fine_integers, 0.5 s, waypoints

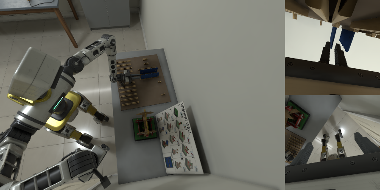R 450 -143 449, 0 0 -100, -10 -100 0, 110. L 332 511 70, 79 59 -18, -59 80 0, 13. Base. Camera 584 -62 1123, -13 38 -92, 91 42 4
45000,-14340,44912,31345,-1495,54,11000,33152,51085,7028,-5549,16811,4635,1319,0,0,0

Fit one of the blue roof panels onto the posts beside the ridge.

44966,-14349,44955,31316,-1492,-42,11000,34865,52446,6445,-5605,16838,4631,2019,47,-24,-5
